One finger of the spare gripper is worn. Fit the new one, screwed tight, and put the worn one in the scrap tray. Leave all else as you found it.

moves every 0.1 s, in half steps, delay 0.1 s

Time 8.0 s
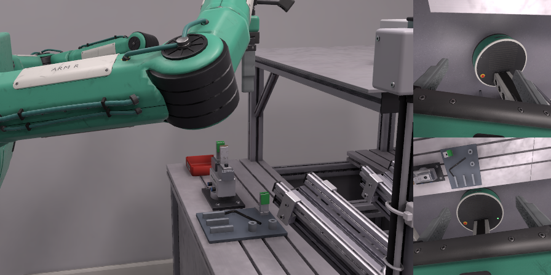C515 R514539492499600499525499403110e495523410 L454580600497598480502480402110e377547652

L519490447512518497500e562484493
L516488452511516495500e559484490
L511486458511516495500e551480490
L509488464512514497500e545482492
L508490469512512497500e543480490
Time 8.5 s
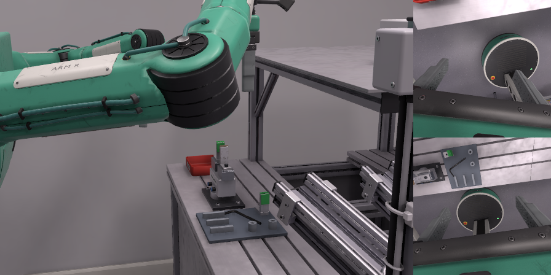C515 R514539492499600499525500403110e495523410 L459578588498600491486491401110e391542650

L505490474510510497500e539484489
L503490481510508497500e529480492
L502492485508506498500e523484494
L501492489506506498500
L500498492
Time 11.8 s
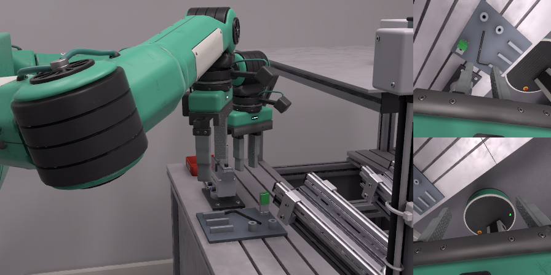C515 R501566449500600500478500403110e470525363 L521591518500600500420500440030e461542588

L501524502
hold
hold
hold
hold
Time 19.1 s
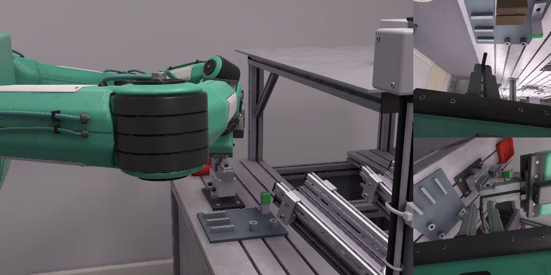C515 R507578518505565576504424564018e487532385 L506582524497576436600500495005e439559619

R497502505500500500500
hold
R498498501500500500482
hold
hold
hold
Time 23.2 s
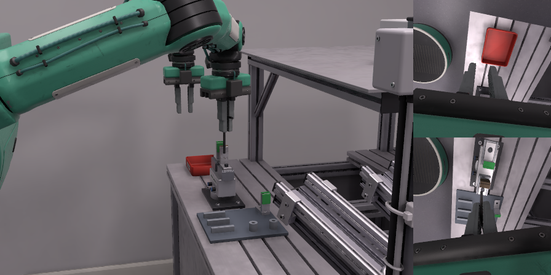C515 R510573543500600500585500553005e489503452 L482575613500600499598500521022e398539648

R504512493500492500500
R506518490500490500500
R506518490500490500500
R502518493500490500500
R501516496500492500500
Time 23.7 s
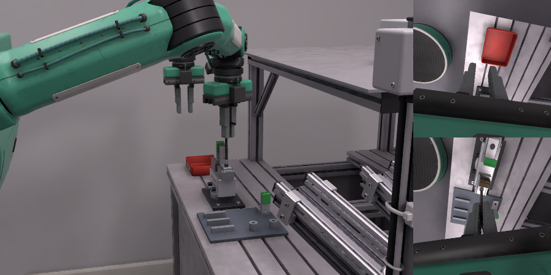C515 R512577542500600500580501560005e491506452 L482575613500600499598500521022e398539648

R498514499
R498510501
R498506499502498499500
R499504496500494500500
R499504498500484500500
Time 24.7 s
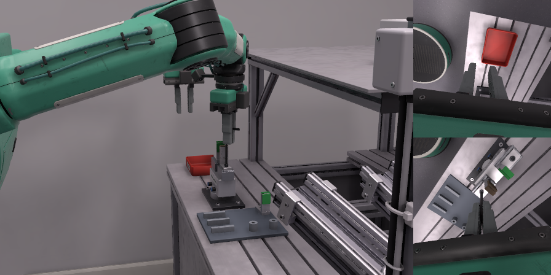C515 R512580543499600500525500597005e492511452 L482575613500600499598500521022e398539648

R501500502500380500500
R499500504500380500500e502520508
R499500502502380499500
R497500503502382499500
R496500501502382499500
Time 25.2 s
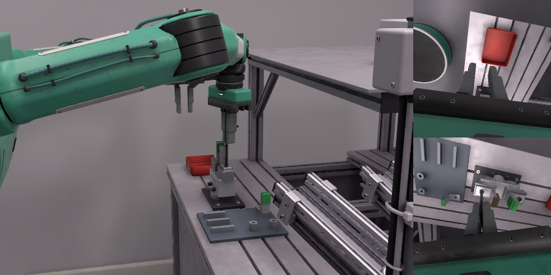C515 R512580544498600500428499569005e493516453 L482575613500600499598500521022e398538648

R494500502502382499500
R494500500502380499500
R493500498501380498500
R495500495502382499500
R495500495500382500500e501510502
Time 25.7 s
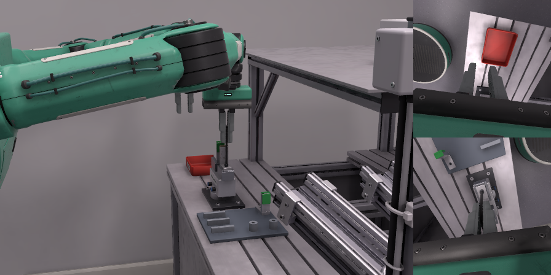C515 R510580545499600499404499471005e494520453 L482575613500600499598500521022e398538648

R494500493500382500500
R496500493499382498500
R497500490500382500500
R497500490500380500500
R499500490502382499500
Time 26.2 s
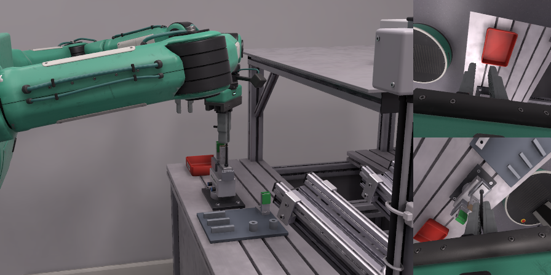C515 R509580544499600499479499402005e495523452 L482575613500600499598500521022e398539648

R499500490499382498500
R502500491499382498500
R502500491499382498500
R504500491500382500500e501506498
R504500493500390500500
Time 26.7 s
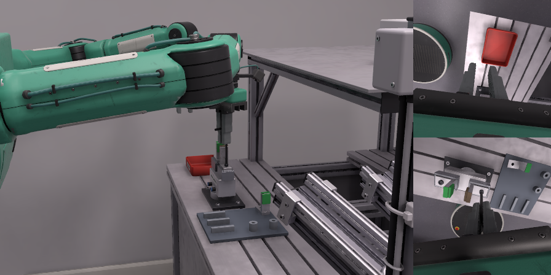C515 R509580542500600500575500434005e496525450 L482575613500600499598500521022e398539648

R502500493500430500500
R501500496499472498500
hold
hold
R499498496498516501500
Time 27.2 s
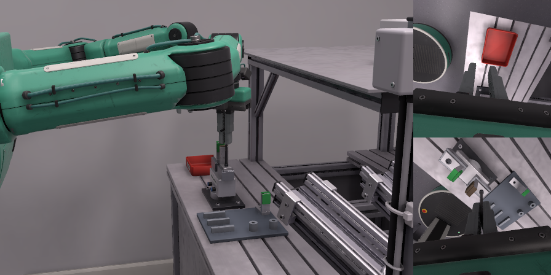C515 R510580542500600500592500461005e496526449 L482575613500600499598500521022e398538648

R499494496498528501500
R499490496499522498500
R499486496499518498500
R498488499499552498500 L497496497
R494494502500594500500
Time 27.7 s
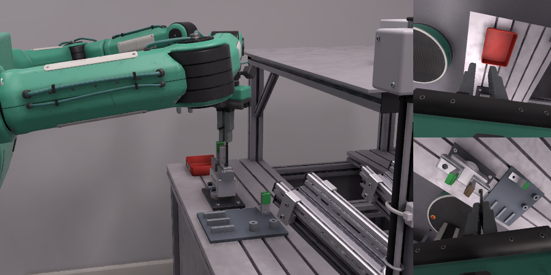C515 R510578542500600499578499438005e496524450 L482575613500600499598500521022e398538648

R493498504500616500500
R495498505500622500500
R497498505500622500500e495488514
R499498504500620500500
R499498504500620500500
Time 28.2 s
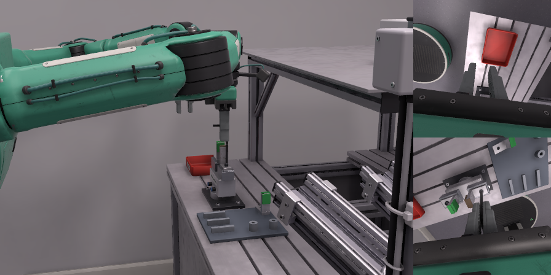C515 R509578544500600499483499401005e495521452 L482575613500600499598500521022e398539648

R501498502500620500500
R502498501500622500500
R504496501500622500500
R504498501500622500500
R506498498499622498500e496484507
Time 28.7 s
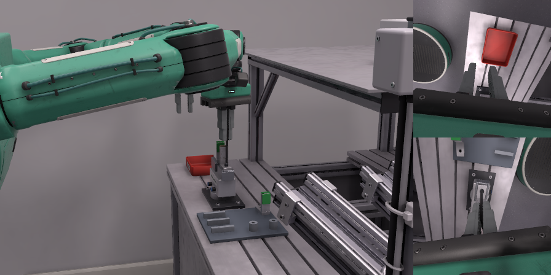C515 R510578545499600499405498469005e494519453 L482575613500600499598500521022e398539648

R505498496499620498500
R503496497500620500500
R503498495500622500500
R504498493500622500500
R502498491499622498500
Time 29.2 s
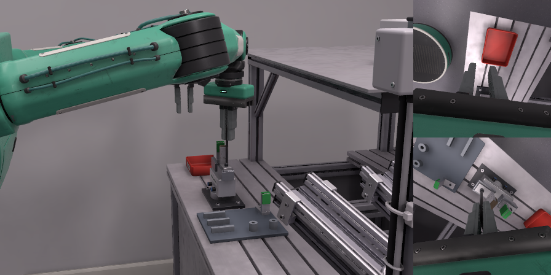C515 R512578544499600500429499570005e493515453 L482575613500600499598500521022e398538648

R500498492500622500500
R500498492500622500500e493476506
R500498492498622501500e491474505
R495496491498620501500e493478504
R493498491500622500500
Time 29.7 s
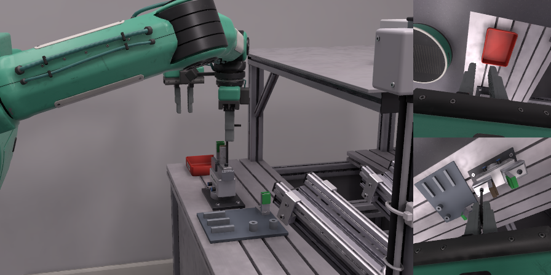C515 R512578543499600500529500596005e492509452 L482575613500600499598500521022e398538648

R493498491500622500500
R494498493500614500500
R495498495498574501500
hold
R499498498500504500500
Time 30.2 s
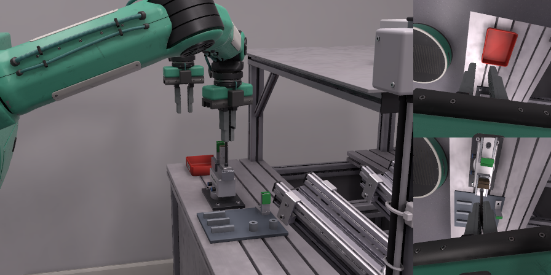C515 R511578542500600499587501549005e490505452 L482575613500600499598500521022e398538648

hold
hold
R497500497
R498504499
R498508499500504500500
R498510499500508500500
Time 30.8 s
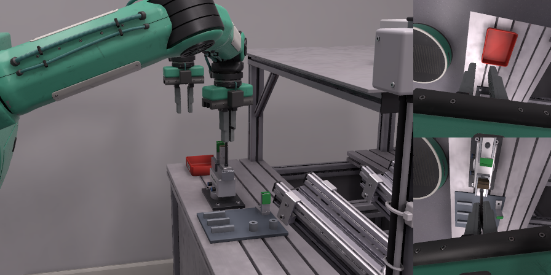C515 R511579542500600500587500549005e490505452 L482575613500600499598500521022e398538648

R499506498500496500500
R499502498500474500500
R502502499500434500500
R502502499502398499500
R502502501502380499500
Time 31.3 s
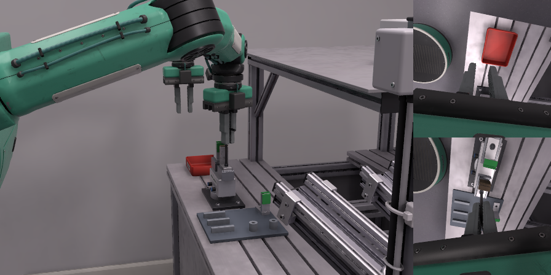C515 R512580542499600499570501572005e491508452 L482575613500600499598500521022e398538648

R502502501502376499500
R501502504500374500500
R501502504502376499500
R499502502502378499500
R499502502502378499500e503520503
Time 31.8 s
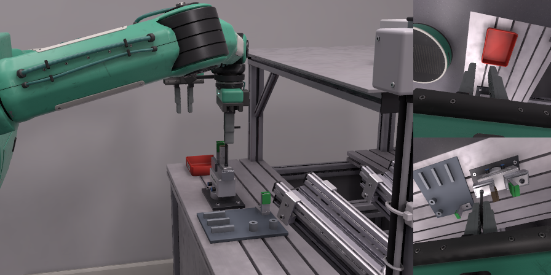C515 R512580544499600499468500595005e493515453 L482575613500600499598500521022e398538648

R496502501502376499500
R496502501502376499500
R494502500502374499500
R494502500500374500500
R493502498500376500500
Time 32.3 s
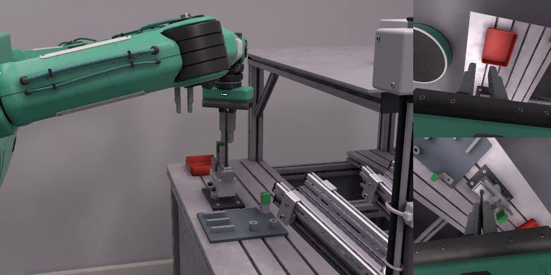C515 R511580545499600499401499515005e494519453 L482575613500600499598500521022e398538648

R495502495502376499500
R494500493502376501500
R496500493500376500500e501510498
R496500493500376500500e501510498
R497500490500376500500e503514495
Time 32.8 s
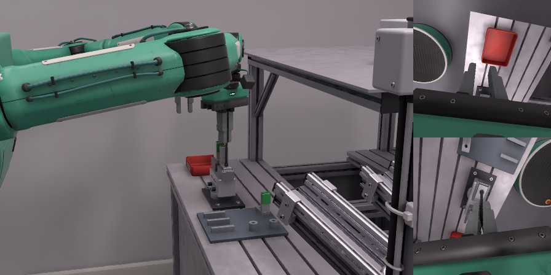C515 R509580544499600499442499418005e495521452 L482575613500600499598500521022e398538648

R499500490500376500500e503514495
R499500490500374500500e502514493
R502502491500376500500e501512498
R502500491500376500500
R504500491500376500500
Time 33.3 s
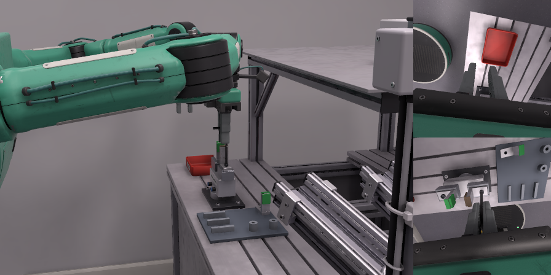C515 R509580543499600499546499411005e495524450 L482575613500600499598500521022e398539648

R504500493502386499500
R503498495500442500500
R499496496499496498500
R499492496499514498500
R499488496499516498500
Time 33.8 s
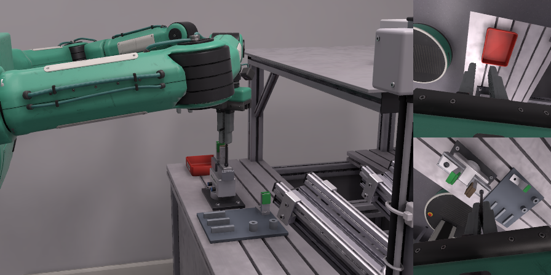C515 R510580542500600499586500449005e496525450 L482575613500600499598500521022e398539648

R498488499500550500500
R494494502500592500500
R495498504500616500500
R497498503500622500500
R497498505500620500500e495484514
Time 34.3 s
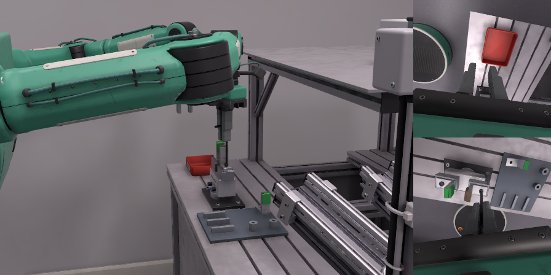C515 R509578543500600499535499406005e495523451 L482575613500600499598500521022e398538648

R499498504500620500500
R499498504500622500500
R501500502500622500500
R502498501500622500500
R504496501500622500500
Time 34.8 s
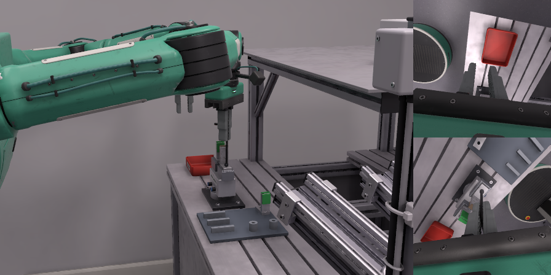C515 R510579544499600499426498433005e494520453 L482575613500600499598500521022e398538648

R504496499499622498500
R504498499499622498500
R503498497500622500500
R503498497500620500500
R505498495500622500500e495482505
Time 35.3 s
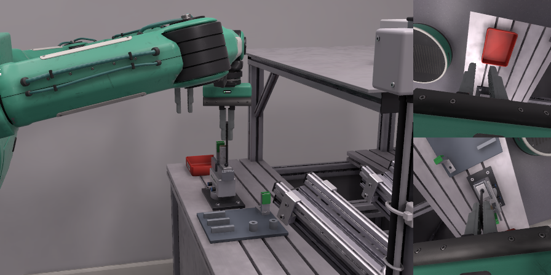C515 R511578545499600499406499534005e493517453 L482575613500600499598500521022e398538648

R502498493500622500500
R502498491500622500500
R500498492498622501500
R500498492498622501500
R498498492500620500500
